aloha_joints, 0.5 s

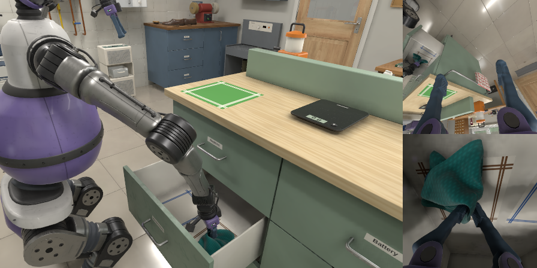R joints 50 58 -114 71 63 -21 56, 380 -497 434, 19 -5 -98, 25 97 0, 4. L joints 138 58 -108 118 113 -83 30, 422 239 1059, 30 -16 -94, 47 88 0, 100. Torso joints 113. Camera -92 -981 1222, 56 68 -47, 78 -63 3
[2.415, 1.015, -1.879, 2.051, 1.972, -1.444, 0.529, 1.00, 0.878, 1.005, -1.997, 1.244, 1.092, -0.365, 0.973, 0.04, 0.113]

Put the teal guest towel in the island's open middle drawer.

[2.413, 1.016, -1.880, 2.054, 1.970, -1.442, 0.530, 1.00, 0.859, 0.972, -2.000, 1.218, 1.037, -0.349, 1.048, 0.42, 0.114]
